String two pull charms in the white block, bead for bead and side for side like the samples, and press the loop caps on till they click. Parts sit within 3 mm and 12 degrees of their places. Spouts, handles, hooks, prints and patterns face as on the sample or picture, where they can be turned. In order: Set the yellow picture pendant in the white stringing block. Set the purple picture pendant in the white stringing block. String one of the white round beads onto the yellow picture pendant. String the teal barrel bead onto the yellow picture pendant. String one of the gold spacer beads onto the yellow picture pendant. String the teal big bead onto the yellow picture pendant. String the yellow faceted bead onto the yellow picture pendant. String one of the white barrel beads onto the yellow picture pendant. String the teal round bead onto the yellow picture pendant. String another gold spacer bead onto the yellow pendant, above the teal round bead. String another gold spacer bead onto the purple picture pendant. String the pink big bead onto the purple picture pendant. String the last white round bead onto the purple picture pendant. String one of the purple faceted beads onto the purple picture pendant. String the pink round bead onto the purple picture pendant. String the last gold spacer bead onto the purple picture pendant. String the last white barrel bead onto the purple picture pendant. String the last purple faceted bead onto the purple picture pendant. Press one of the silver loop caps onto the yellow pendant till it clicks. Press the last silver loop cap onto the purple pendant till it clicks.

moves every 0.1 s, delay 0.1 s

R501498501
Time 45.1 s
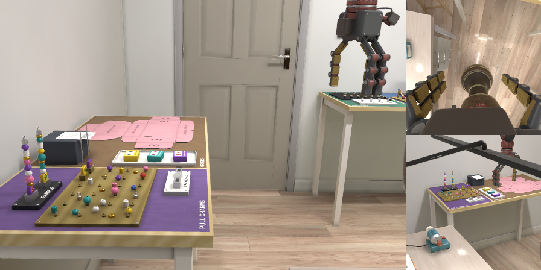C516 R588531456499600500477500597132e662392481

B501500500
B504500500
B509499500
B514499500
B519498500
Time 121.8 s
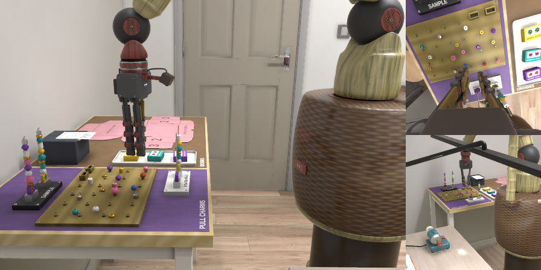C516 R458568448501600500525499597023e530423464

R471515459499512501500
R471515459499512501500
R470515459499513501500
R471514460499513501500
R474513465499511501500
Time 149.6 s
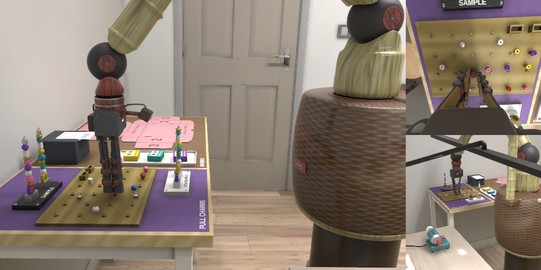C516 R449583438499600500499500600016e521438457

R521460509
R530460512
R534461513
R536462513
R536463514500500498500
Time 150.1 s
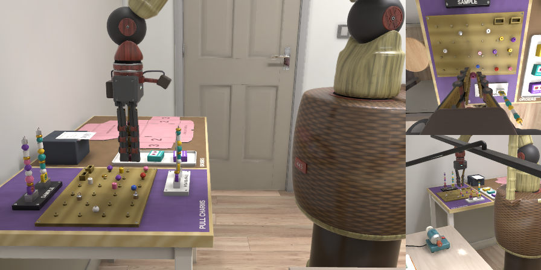C516 R461564442498600500499500600016e534420461

R535465514
R534473514
R531482512
R524491510
R517495507
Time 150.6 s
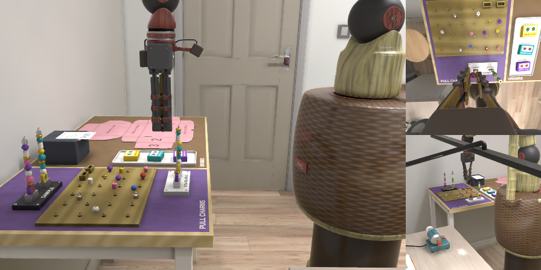C516 R479549449499600500499500600016e552404467

R510498505
R506499503
hold
hold
hold
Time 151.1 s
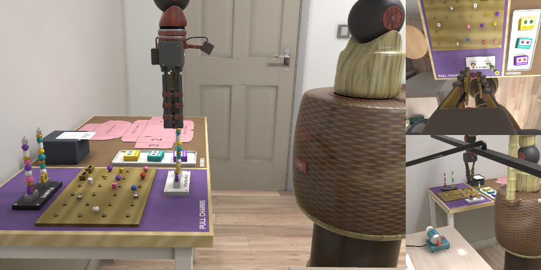C516 R483549451500600500499500600016e554403468

R504501501
R506503501
R506505501
R503506501
R501509501
R500514501
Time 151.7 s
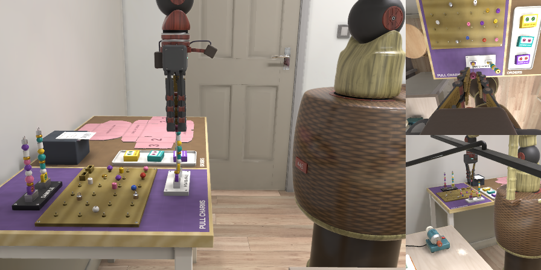C516 R485552451500600500499500600016e553404467

R501523501
R501532501
R501536501
R501535501
R501527501
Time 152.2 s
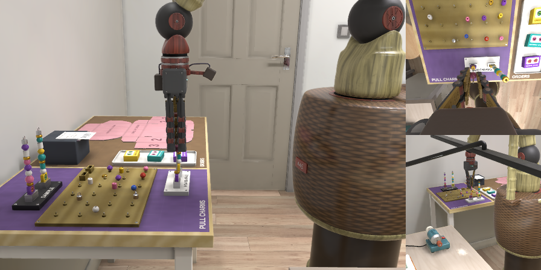C516 R484567451501600500499500600016e543414465

R501519501499500501511
R501510501
R501505502
hold
hold
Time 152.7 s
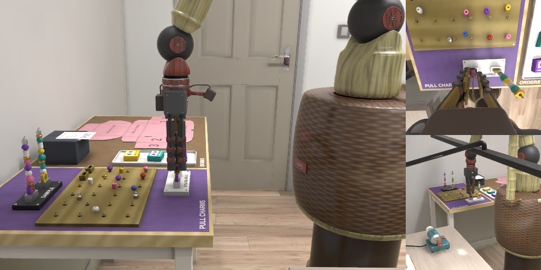C516 R485575451500600499499501600024e540417465

hold
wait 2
R495498501
R488497500500501500500
R477496498500504500500
R469496495500508500500
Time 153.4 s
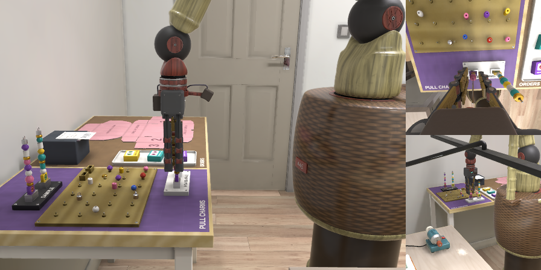C516 R482575451500600499500501600027e539418465

R463499485500513500500
R463503473500516500500
R464506465500518501500
R465506463500518501496
R467507463500518501500
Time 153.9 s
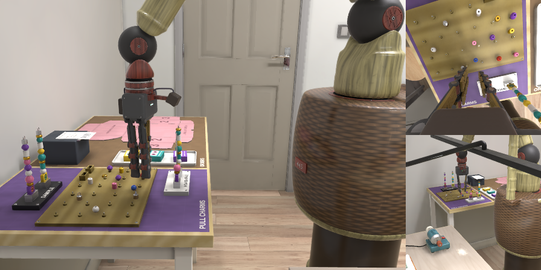C516 R462577438500600500526500596027e528429456

R468506464500518501500
R472506468499516501500
R476504473499513501500
R482503481499510501500
R488501488499507501500
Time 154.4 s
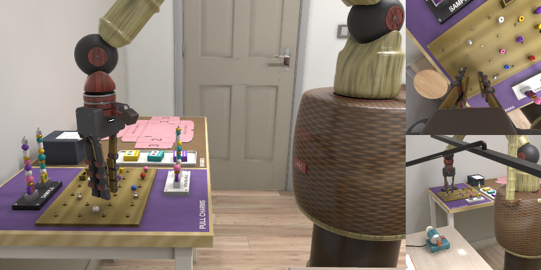C516 R447581421500600500552500585023e520441448

R494500493
R498499497499502501500
R499498499
R500498501500500500500
hold
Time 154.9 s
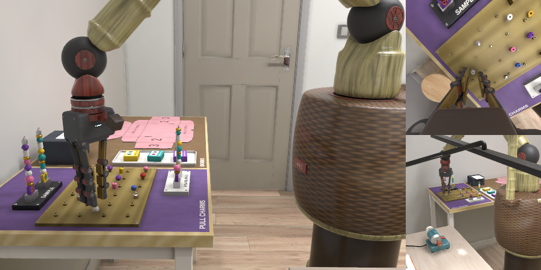C516 R444581417499600499557501582023e520443447

hold
R501503501
R501508501
R502512501
R501511501500500500486
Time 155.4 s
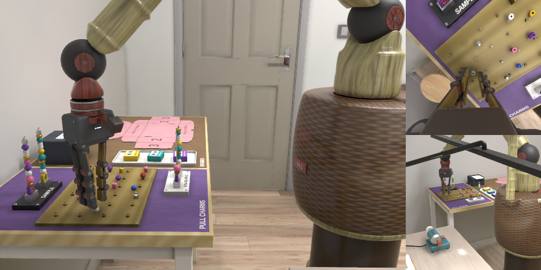C516 R444584418500600500557500582023e518446446

R501507501
R501503501
hold
hold
hold
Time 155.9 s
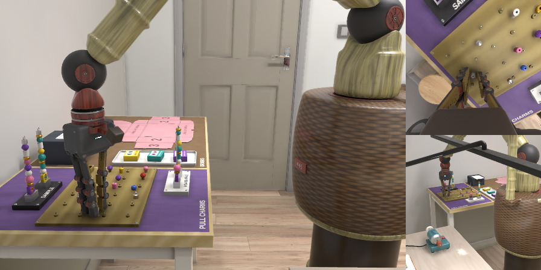C516 R444587417500600500557500582013e518447446

hold
hold
R500498501500500500497
R501498501500500501497
R501498501500500501497
R501498501499500500497
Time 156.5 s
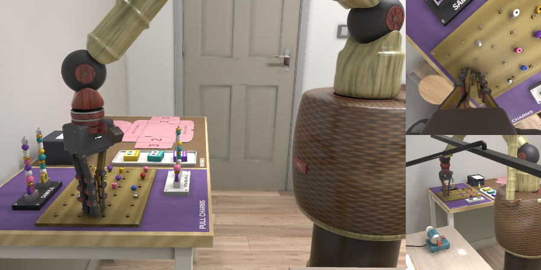C516 R444587417499600500557500582012e518447446

R501498502499500500505
R501499502500500500500
R501498501
hold
hold
